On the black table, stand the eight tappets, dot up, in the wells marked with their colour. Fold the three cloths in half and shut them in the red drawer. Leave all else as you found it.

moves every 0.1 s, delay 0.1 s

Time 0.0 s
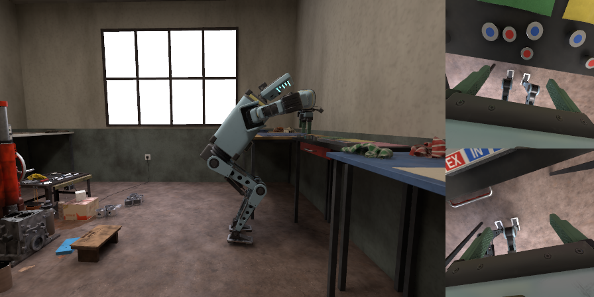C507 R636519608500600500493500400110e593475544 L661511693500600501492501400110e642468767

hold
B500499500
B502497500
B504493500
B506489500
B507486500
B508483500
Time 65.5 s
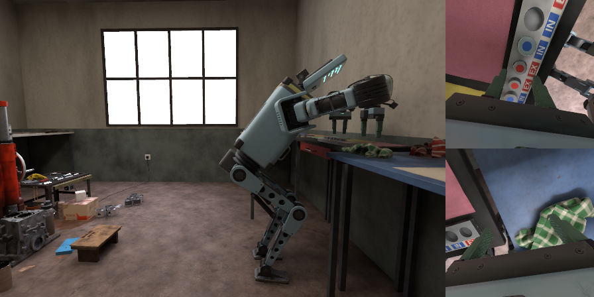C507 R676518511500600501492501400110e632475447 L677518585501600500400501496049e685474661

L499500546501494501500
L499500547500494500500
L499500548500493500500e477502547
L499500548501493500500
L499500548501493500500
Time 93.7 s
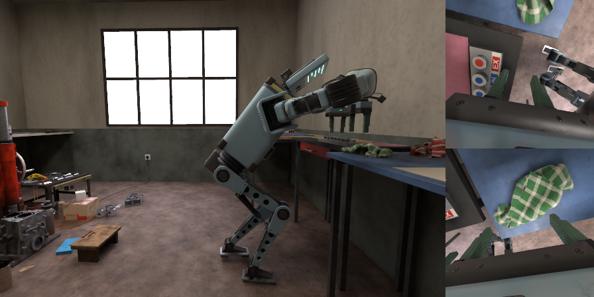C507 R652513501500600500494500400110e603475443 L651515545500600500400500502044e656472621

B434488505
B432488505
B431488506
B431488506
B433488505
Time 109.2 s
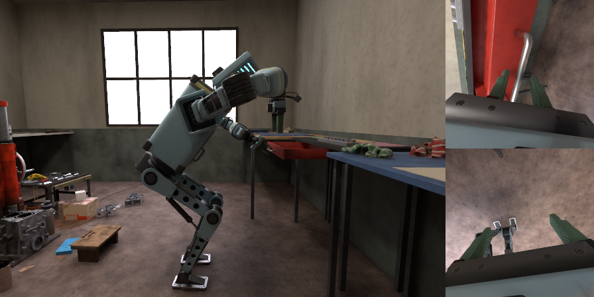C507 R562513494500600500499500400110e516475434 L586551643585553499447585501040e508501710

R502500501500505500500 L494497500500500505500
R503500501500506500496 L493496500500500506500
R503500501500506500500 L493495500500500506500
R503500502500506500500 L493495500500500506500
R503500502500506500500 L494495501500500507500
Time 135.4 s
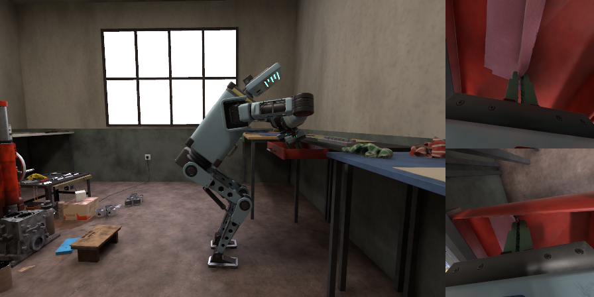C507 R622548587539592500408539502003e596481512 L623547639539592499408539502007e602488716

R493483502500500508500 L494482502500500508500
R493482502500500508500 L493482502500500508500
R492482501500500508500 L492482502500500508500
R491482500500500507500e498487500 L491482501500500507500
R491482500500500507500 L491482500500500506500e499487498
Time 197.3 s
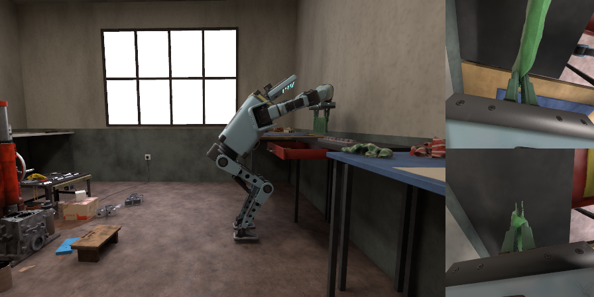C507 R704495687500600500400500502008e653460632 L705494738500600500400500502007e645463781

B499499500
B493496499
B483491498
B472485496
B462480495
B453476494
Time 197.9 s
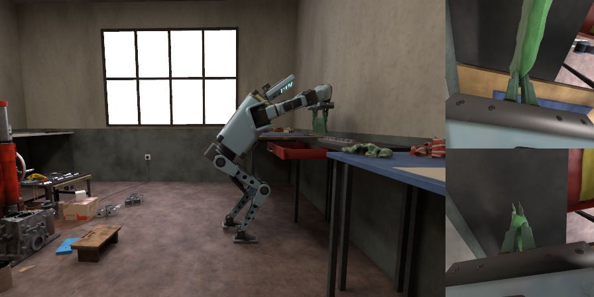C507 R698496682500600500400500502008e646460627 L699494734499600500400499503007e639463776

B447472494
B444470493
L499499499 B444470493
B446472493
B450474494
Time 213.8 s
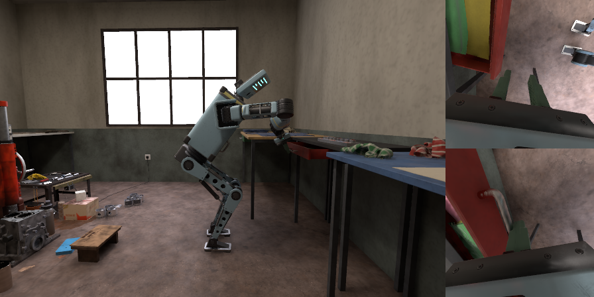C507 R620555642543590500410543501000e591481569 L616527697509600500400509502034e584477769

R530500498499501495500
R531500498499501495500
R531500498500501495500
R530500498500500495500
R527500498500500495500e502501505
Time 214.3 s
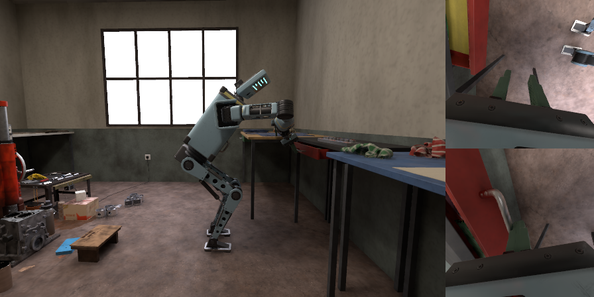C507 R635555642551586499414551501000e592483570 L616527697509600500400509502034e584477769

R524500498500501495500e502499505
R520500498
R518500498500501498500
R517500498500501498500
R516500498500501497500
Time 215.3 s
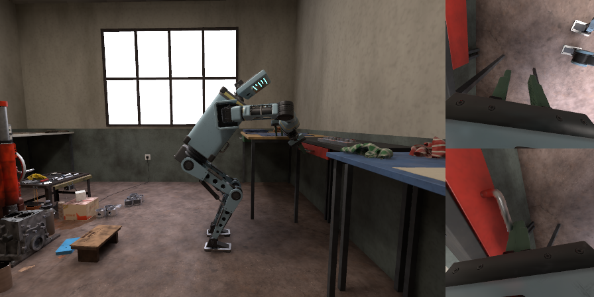C507 R648555642556583499417556501000e593484573 L616527697509600500400509502034e585477769

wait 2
R506500498
R508500498
R509500498
R509500498
R509500498
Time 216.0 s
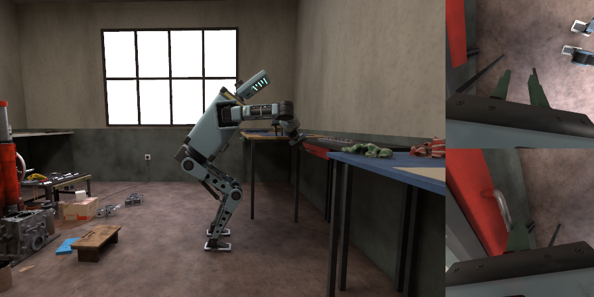C507 R649555642557582499418557501000e593484573 L616527697509600500400509502034e585477769

R509500498
hold
hold
hold
R506500498
R507500498
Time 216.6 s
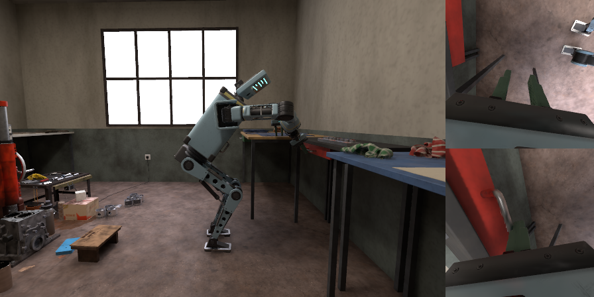C507 R651555642557582499418557501000e593484574 L616527697509600500400509502034e585477769

R508500498
R508500498
hold
hold
R504500498
R500499498
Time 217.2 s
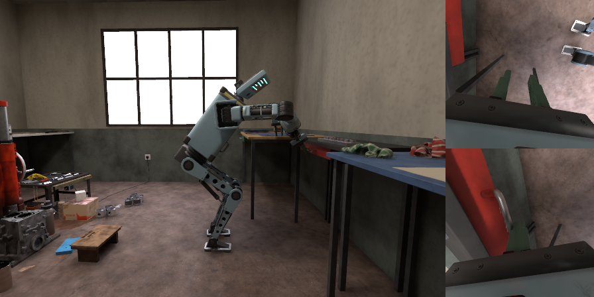C507 R651555642556583500417556501000e593484574 L616527697509600500400509502034e585477769

R491497498
R483495499
R478494501e498492496
R479493500500500500514
R480488498500500502500
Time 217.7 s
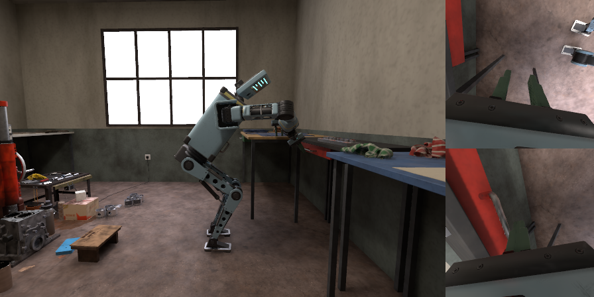C507 R645554641557582499418557502000e592482572 L616527697509600500400509502034e585477769

R480482496500500504533
R480474494500500505500
R479471491500500506525
R479469491500500507500
R480469491500500507524e489478487
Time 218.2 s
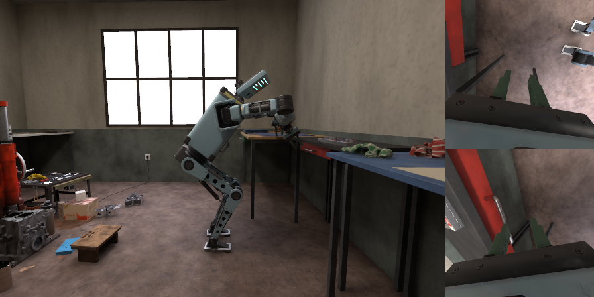C507 R634542638552586499414552502047e589475566 L616527697509600499400509502034e585477769

R480469491500500507500
R480469492500500507520
R482471492500500506500
R485476493500500505505
R489484495500500504500
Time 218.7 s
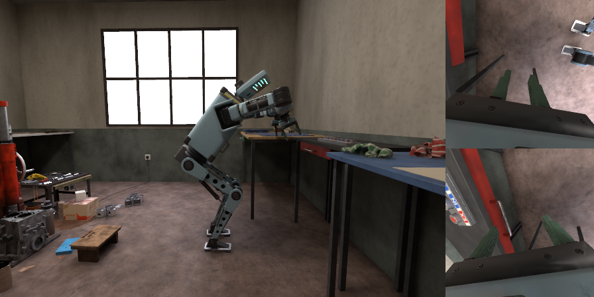C507 R624526633541591499409541502085e583465559 L616527697509600499400509502034e585478769

R494490497
R498495499500500501500
hold
hold
hold
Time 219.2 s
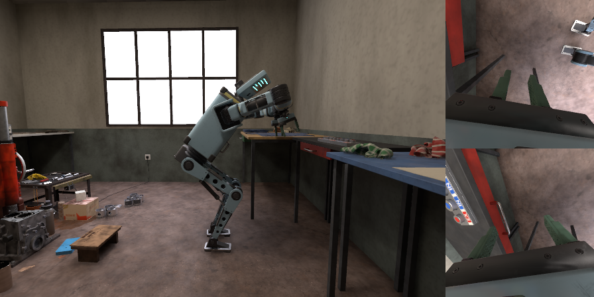C507 R620520632537593499407538502090e581463557 L616527697509600500400509502034e585478769

hold
L499499500500500500505
L498497501500500500519
L495494503
L493492504500500500520
L492490504
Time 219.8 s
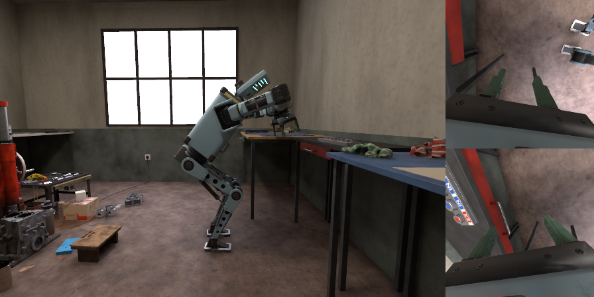C507 R620521632538593499407538502090e581463557 L614526698509600500400509502060e584477770

L491490503500500500518
L492490503
L493491504501500500505
L494494503
L496496501
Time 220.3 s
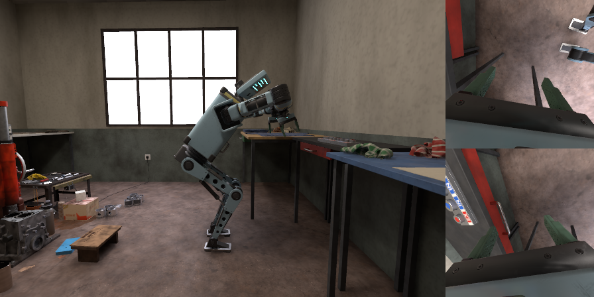C507 R620521632538593499407538502090e581463557 L610521699509600500400509502090e582475772

hold
hold
hold
hold
hold
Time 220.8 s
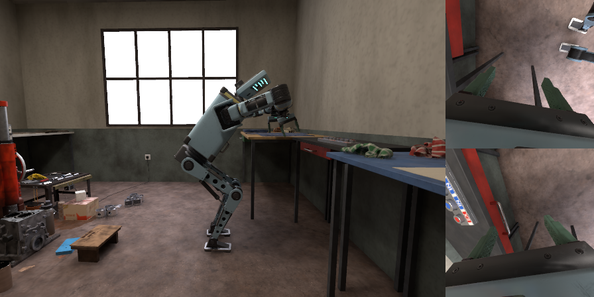C507 R620521632538593499407538502090e581463557 L610520700509600500400509502090e582474772

hold
hold
hold
hold
hold
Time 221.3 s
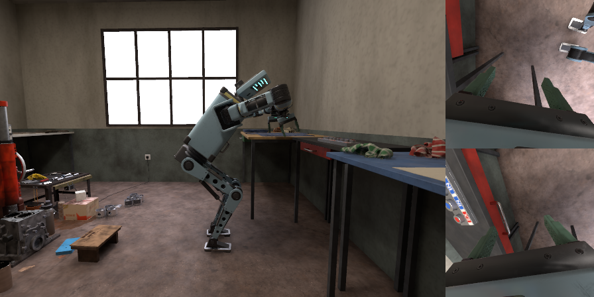C507 R620521632538593499407538502090e581463557 L610520700509600500400509502090e582474772

done
